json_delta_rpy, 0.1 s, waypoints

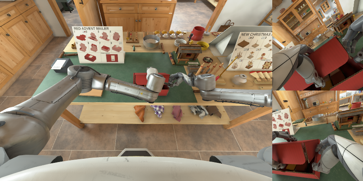R 602 -233 852, 1 71 -70, 98 -14 -13, 40, tips 14 24 133, 25 80 135, 6 80 135, -11 82 132. L 612 -111 876, 28 0 -96, -96 0 -28, 92, tips 10 -1 135, 25 -109 135, 7 -110 135, -11 -108 131. Base. Head 0 54. Camera 124 -1 1428, 58 0 -81, 0 -100 0

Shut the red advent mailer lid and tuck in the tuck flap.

{"right": {"position": {"x": -0.2, "y": -0.4, "z": -12.2}, "rotation": {"roll": -0.5, "pitch": -0.9, "yaw": 0.0}, "grip": 0.42, "thumb": {"thumb_x": -1.0, "thumb_y": -1.9, "thumb_z": 0.7}, "index": {"index_x": -0.1, "index_y": 0.8, "index_z": 0.1}, "middle": {"middle_x": 0.1, "middle_y": 0.7, "middle_z": 0.5}, "ring": {"ring_x": 0.0, "ring_y": 1.4, "ring_z": 0.0}}, "left": {"position": {"x": 0.1, "y": -0.8, "z": -4.2}, "rotation": {"roll": 0.1, "pitch": 0.7, "yaw": 0.0}, "grip": 0.71, "thumb": {"thumb_x": -1.3, "thumb_y": -8.8, "thumb_z": 0.8}, "index": {"index_x": -0.1, "index_y": 11.4, "index_z": 1.7}, "middle": {"middle_x": 0.0, "middle_y": 7.5, "middle_z": 0.6}, "ring": {"ring_x": 0.0, "ring_y": 3.0, "ring_z": 1.0}}, "base": {"forward": 0.0, "left": 0.2, "turn_left": 0.0}}
